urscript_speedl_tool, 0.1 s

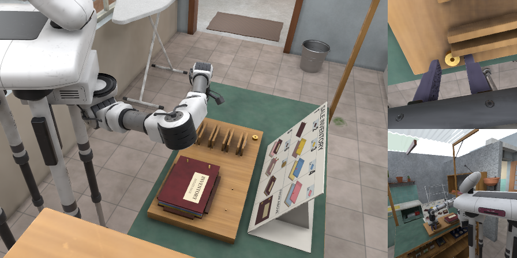R 64 849 1051, -1 100 -1, -31 -1 -95, 34. Camera 916, 4 65 76, 100 -6 0

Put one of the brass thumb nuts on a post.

speedl(in_tool([-0.001, -0.004, 0.041, 0.00, 0.00, 0.00]), a=5)
rq_move(177)
